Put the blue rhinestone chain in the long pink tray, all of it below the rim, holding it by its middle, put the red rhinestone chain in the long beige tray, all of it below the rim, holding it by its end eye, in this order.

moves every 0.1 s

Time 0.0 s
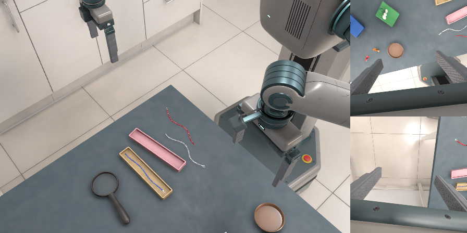C554 R439703469500600500557500418128e456647552 L546687357500600500443500582128e628632341

R501499501 L501499501
R502500498500501500500
R504502494500503500487
R507506484500507500500
R511511474500512500482
R515516462500517500500
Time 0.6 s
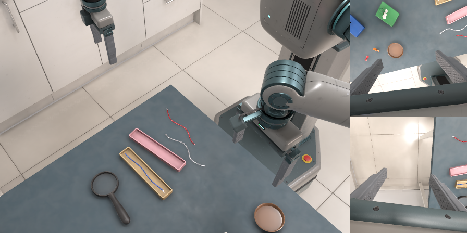C554 R441704465500600500551500414101e456648548 L546687357500600500443500582128e628632341

R519520454500521500486
R522522448500523500500
R523522445499524501487
R524523443499525501500
R524523443499525501486
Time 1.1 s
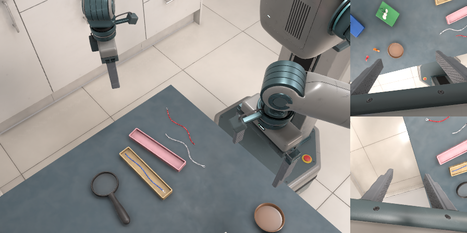C554 R449713444500600501522501402074e456651529 L546687357500600500443500582128e628632341

R524523443499525500500e511508441
R523524444500525500486e514509443
R523524444499525500500
R523523444499525500487
R523523444499525501500
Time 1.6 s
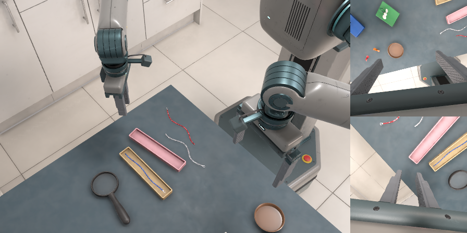C554 R458723421501600501486501401033e462655505 L546687357500600500443500582128e628632341

R523523444499525501486
R523523444499525501500
R523524444499525501500
R522524446499525501500
R521526450499525500500
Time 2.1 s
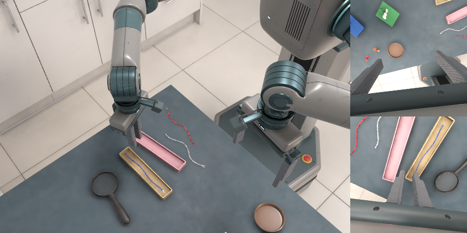C554 R468733397500600501453501412019e474661482 L546687357500600500443500582128e628632341

R517527458499523501500
R513528468499521501489
R508525480499517501500
R504519489499512501500
R502511496499507500500
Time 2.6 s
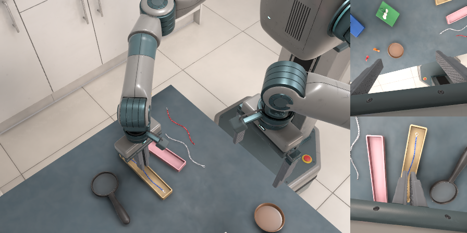C554 R473743384500600501431501428007e485668468 L546687357500600500443500582128e628632341

R501505499
hold
hold
hold
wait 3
R501498504
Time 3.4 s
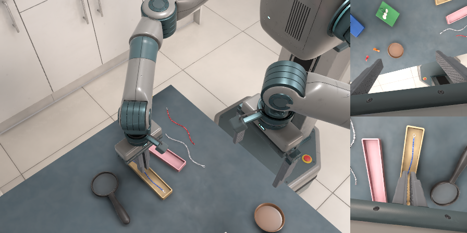C554 R473746383500600500428500431007e486669468 L546687357500600500443500582128e628632341

hold
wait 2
R500498502
hold
hold
R500505501
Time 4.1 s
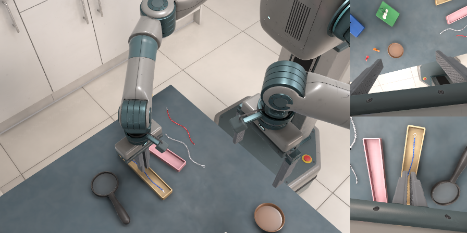C554 R473745384500600500428500431007e485669468 L546687357500600500443500582128e628632341

R500510501500501500500
R501515501
R501514501
R501510501
R500505501
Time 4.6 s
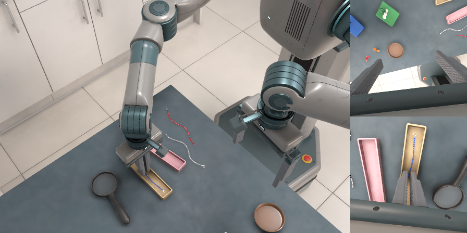C554 R473751384500600500427501431007e486672467 L546687357500600500443500582128e628632341

R500502501
R501502502500500500505
R501503502
R501504502
R501505502
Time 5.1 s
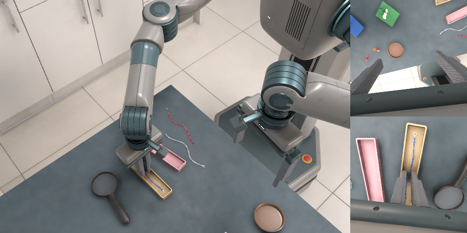C554 R473752384500600501427501431011e487673467 L546687357500600500443500582128e628632341

hold
hold
hold
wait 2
R500501502500500500489
hold
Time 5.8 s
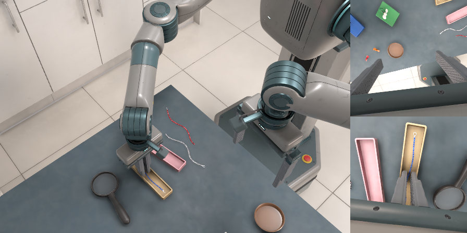C554 R473752384500600500427500431001e487673467 L546687357500600500443500582128e628632341

hold
hold
hold
hold
hold
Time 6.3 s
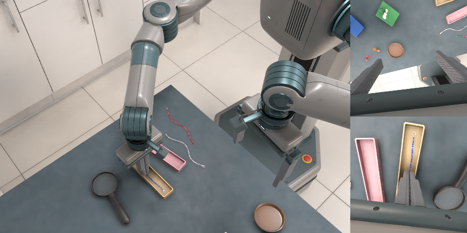C554 R473752384500600500428500431001e487673467 L546687357500600500443500582128e628632341

R501498502
R501494502
R501486502
R500476502
R500466502499499500500
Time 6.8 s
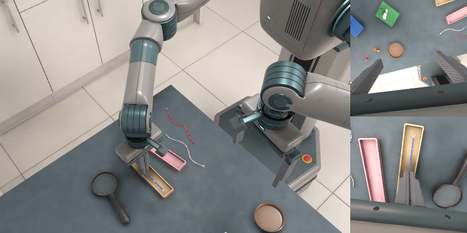C554 R473748384500600501427501431001e486671467 L546687357500600500443500582128e628632341

R500458502
R501450503500499500500
R502445506500498500500
R506451519500496500500
R510463535500494500500
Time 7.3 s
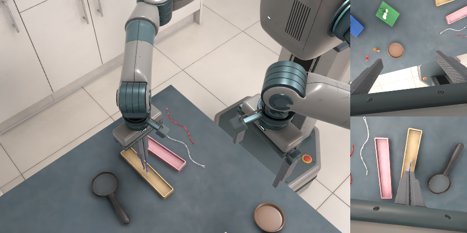C554 R473731385500600500429500429001e483660470 L546687357500600500443500582128e628632341

R513479545500492500500
R514491548500492499500
R513497542501493499500
R511500535501494499500
R509501525
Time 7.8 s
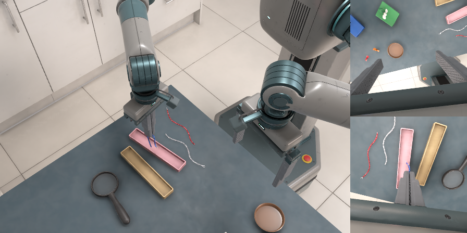C554 R478725403499600500437499422001e471656487 L546687357500600500443500582128e628632341

R506501517501497499500
R504500510
hold
hold
hold
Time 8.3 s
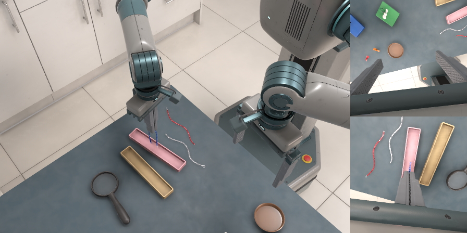C554 R480726406500600501439501421001e469656490 L546687357500600500443500582128e628632341

hold
hold
hold
R500503502
R500508501
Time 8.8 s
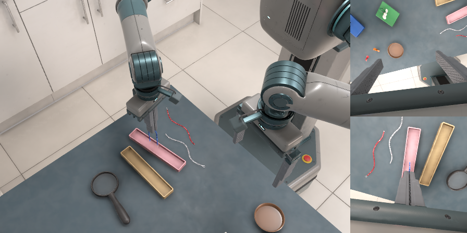C554 R480726406500600501439501421001e469656490 L546687357500600500443500582128e628632341

R502518500
R506525497
R513531492
R520532486
R526533482
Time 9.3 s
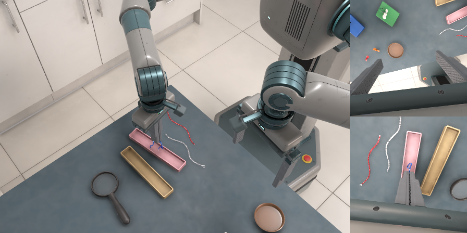C554 R483736403500600501439501421001e471662487 L546687357500600500443500582128e628632341

R528532480499500501500
R525531482
R520528485
R514523491
R509516495
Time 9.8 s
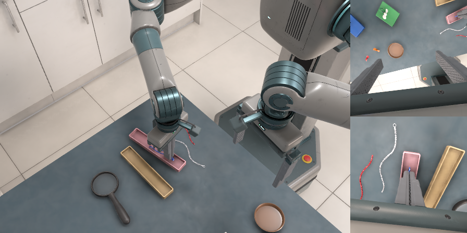C554 R492749396499600501439500421001e476670479 L546687357500600500443500582128e628632341

R504509499
hold
R501500501
hold
hold
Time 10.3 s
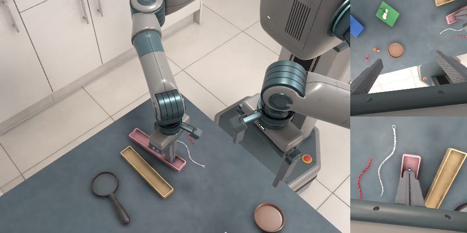C554 R493751395500600500439500421001e477671478 L546687357500600500443500582128e628632341

hold
hold
R500499501
hold
hold
